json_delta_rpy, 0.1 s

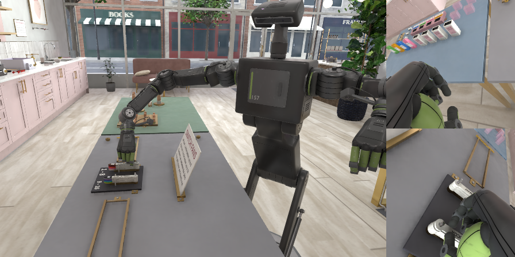R 441 -444 38, -1 0 -100, 70 72 -1, 2, tips 18 34 106, 18 57 107, 7 44 67, -10 42 59, -21 40 54. L 429 370 267, 1 0 -100, -98 20 -1, 8, tips 17 -30 107, 18 -64 108, 7 -43 74, -10 -40 66, -22 -39 60. Base. Camera 1119 382 561, -76 -56 -32, -60 80 2

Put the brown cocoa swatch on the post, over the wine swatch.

{"right": {"position": {"x": -0.1, "y": 0.3, "z": -0.4}, "grip": 0.00, "index": {"index_x": 0.0, "index_y": 1.2, "index_z": 0.8}}}
